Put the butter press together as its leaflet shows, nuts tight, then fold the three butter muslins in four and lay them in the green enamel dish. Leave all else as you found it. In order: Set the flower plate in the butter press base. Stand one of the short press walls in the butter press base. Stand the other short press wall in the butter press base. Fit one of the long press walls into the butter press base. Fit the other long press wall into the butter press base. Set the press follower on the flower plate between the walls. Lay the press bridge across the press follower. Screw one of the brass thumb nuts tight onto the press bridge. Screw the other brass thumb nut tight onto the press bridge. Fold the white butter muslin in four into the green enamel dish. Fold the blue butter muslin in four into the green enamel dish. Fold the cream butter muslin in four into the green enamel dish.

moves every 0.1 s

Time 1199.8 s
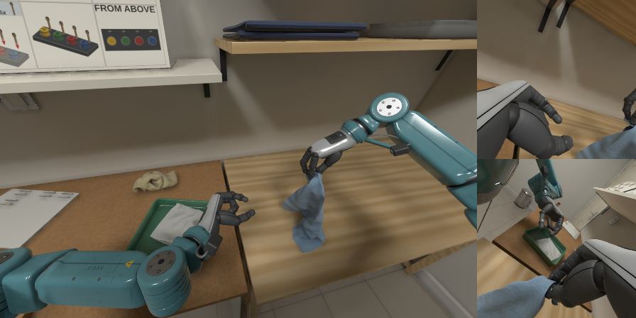C538 R552577333484599498402484491000t514541624i522550625m502547624e617560284 L505586312585538537538506408013t515473624i515433626m506456575e402578267 E488538

R504471492500505502500
R504471493499506502500
R504471493500507502500
R504471493500507502500
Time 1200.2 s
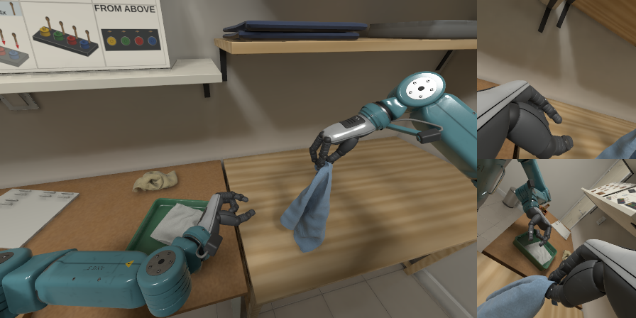C538 R554565330481598500402481500000t514541624i522550625m502547624e620555281 L505586312585538537538506408013t515473624i515433626m506456575e402578267 E488538

R504471493500507502500
R503471493500507502500
R503471493500507502500
R503471493500508502500
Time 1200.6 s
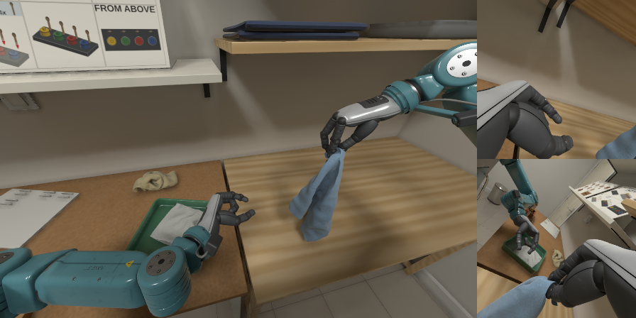C538 R555552327479598502403479510000t515541624i522550625m502547624e622551279 L505586312585538537538506408013t515473624i515433626m506456575e402578267 E488538

R503471494500508502500e504487496
R503472494500507502500
R503474494500506502500
R502477495500505501500
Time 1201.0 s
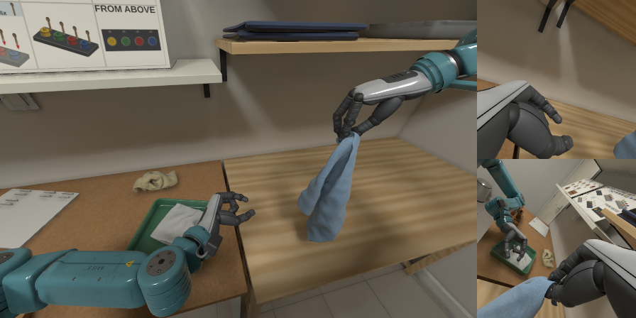C538 R556540324476597505405476521000t515541624i522550625m502547624e623546278 L505586312585538537538506408013t515473624i515433626m506456575e402578267 E488538

R502480496500504501500
R502484497500504501500
R501486497500504501500
R501489498500503501500
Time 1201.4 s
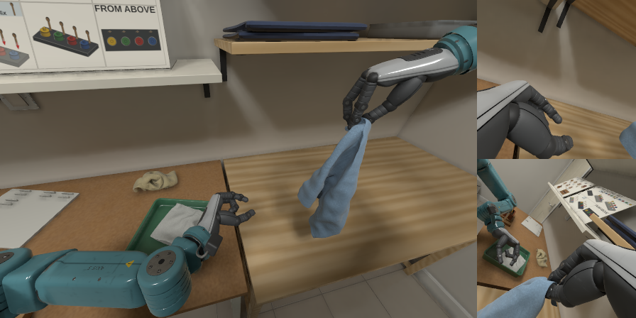C538 R557533323476597506407475527000t515541624i522550625m502547624e623544279 L505586312585538537538506408013t515473624i515433626m506456575e402578267 E488538

R501492498
R500496499
hold
hold
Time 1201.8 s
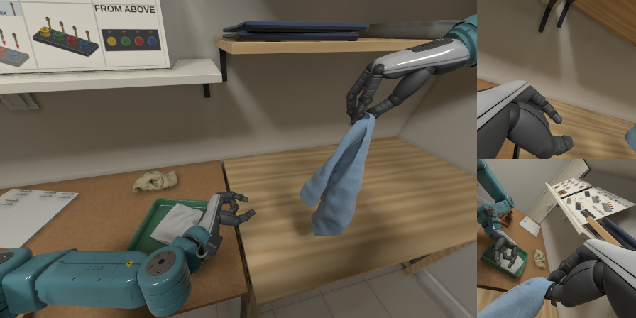C538 R557530322475597507407474528000t515541624i522550625m502547624e622544280 L505586312585538537538506408013t515473624i515433626m506456575e402578267 E488538

hold
hold
hold
hold
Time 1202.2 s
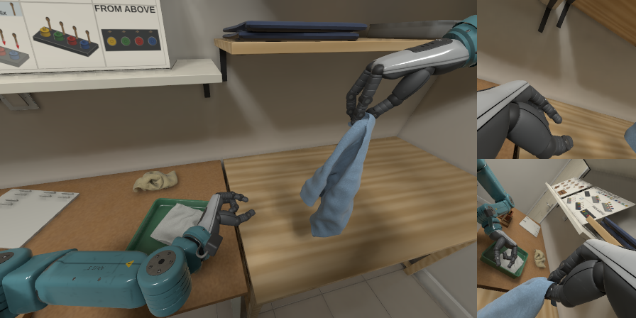C538 R557530322475597507407474528000t515541624i522550625m502547624e622544280 L505586312585538537538506408013t515473624i515433626m506456575e402578267 E488538

hold
hold
hold
hold
